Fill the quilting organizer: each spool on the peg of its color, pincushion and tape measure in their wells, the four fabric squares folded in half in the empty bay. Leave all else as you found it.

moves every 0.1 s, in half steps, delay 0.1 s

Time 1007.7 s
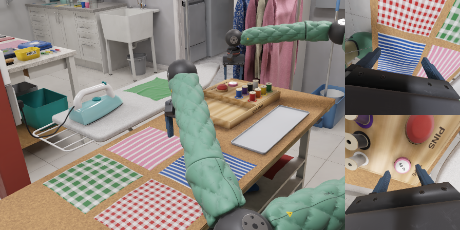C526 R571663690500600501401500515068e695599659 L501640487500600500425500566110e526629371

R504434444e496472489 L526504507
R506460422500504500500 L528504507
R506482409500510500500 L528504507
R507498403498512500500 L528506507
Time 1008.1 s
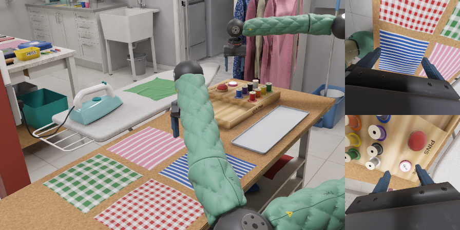C526 R572649680500600501401500516068e697593657 L506641488500600500425500566110e526629371

R507500403498512500494e497486492 L528504509500500500460
R507502403500510500500 L528504507500500500460
R507500403500510500500 L528504507500500500460
R507498405498510500500 L528504507500500500460
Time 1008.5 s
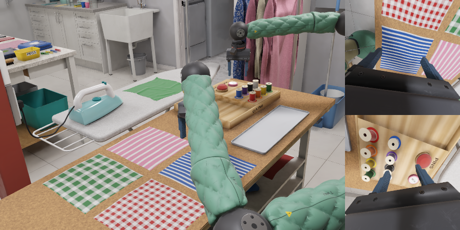C526 R573649661500600501403500524067e700589656 L511643490500600500425500566094e526629371

R507500403498512500494 L528504509500500500468
R507502405498512500500e482484489 L528504509e496494509
R507500403500512500494e477480486 L528504507
R507498403500510500500e475480486 L527502505
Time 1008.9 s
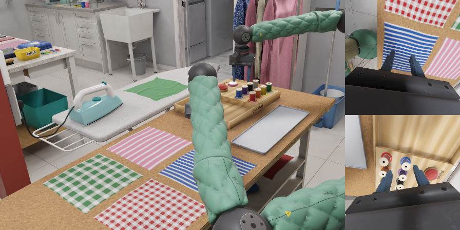C526 R573650641500600501405500531056e700586654 L516644491500600500425500566040e526629372

R507500403498510500494e471484487 L528504507
R507502405498510500500e471482485 L526504509
R507502405500512500496 L526506509
R507500403500512500500 L528504507
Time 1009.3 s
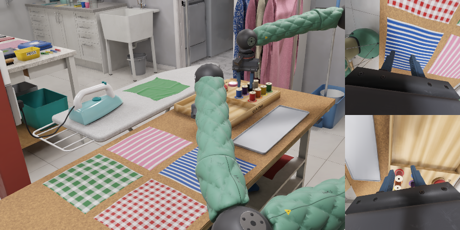C526 R574650621500600501408500538044e697581651 L521646492500600500425500566040e525628372

R507500403498510500500 L528504507
R507500405498510500500e461478479 L528504507
R505500408498510500500e459474475 L528504507
R507498403500512500500 L528504507
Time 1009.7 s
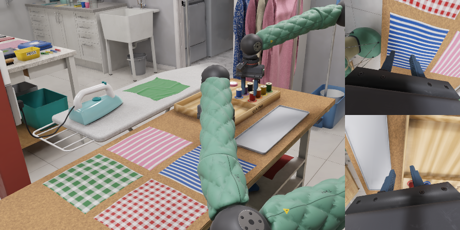C526 R575651602500600501411500546040e692576647 L526647494500600500425500566040e525628373

R507500403500512500500 L528504507
R507500403500510500500 L528504509
R507500407498510500500e451478468 L526504507
R507500405498510500500e450474462 L526504507
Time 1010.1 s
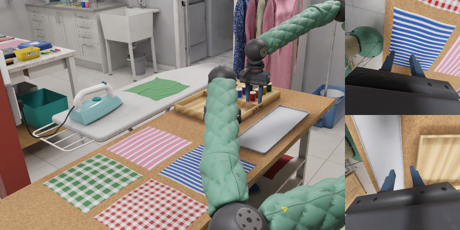C526 R576651582500600501415500553040e684570641 L531649495500600500425500566040e524628374

R507500405500510500500e448474461 L528504507
R505500404500512500500e446476459 L528504507
R507500403498512500500e445476457 L528504509
R505500408498510500500 L526506507
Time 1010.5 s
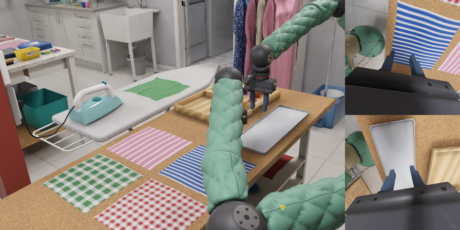C526 R576652562500600501419500559040e675563633 L536650497500600500425500566040e523628376

R507498415500508502500 L526504507
R507500428500508500500 L521502506
R506500442498508500500 L519500505
R505498458 L515500505
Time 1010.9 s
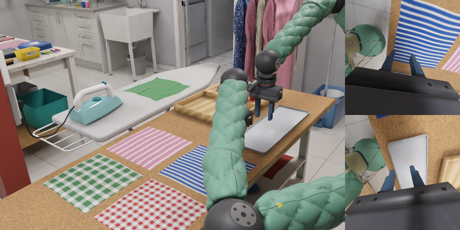C526 R577652545500600501423499564040e667557624 L541652498500600500425500566040e522627378

R503498473
R504498487500502500500 L507498503
R503498495e488500492
hold
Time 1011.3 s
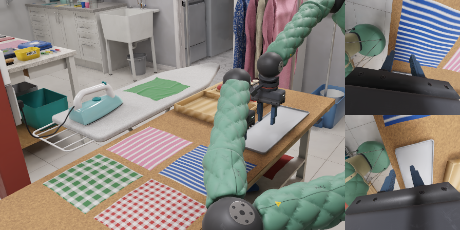C526 R577653538500600500425500566040e664556621 L542652499500600500425500566040e522627379

hold
L502496500
B505506500
B512517500
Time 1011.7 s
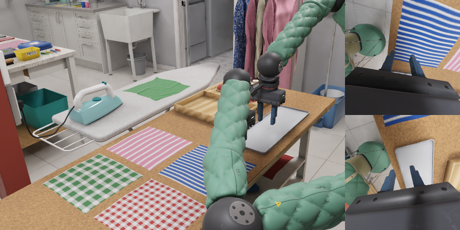C526 R577652538500600500425500567040e664555620 L542652499500600500425500566040e522627379

B521528500
B528538500
B533544500
B535546500
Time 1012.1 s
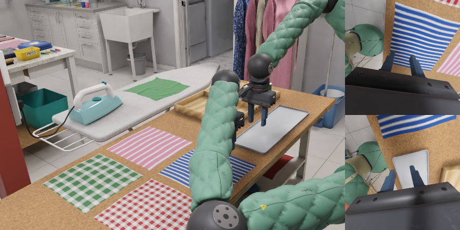C526 R565652535500600500425500566040e651556616 L530652495500600500425500566040e510628375

B534545500
B530540500
B523531500
B516521501
